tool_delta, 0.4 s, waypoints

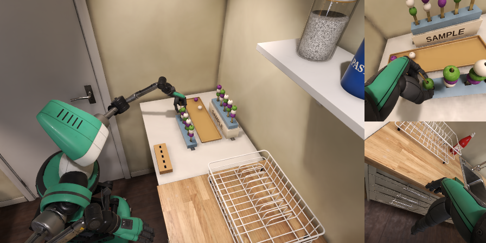R -172 896 354, 0 100 0, 100 0 8, 96, tips 15 -12 123, 21 106 124, 4 106 125, -13 107 122, -28 104 102. L -3 932 1138, 10 94 -34, -86 -10 -51, 17, tips 15 -22 124, 15 -65 126, 7 -44 68, -10 -41 60, -21 -40 54. Base. Camera 988, 0 67 74, 100 0 0

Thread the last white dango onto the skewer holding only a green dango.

R500500500 L477490482502500498517t500509500i500485499m500500502r500500503l500500503 B500500500
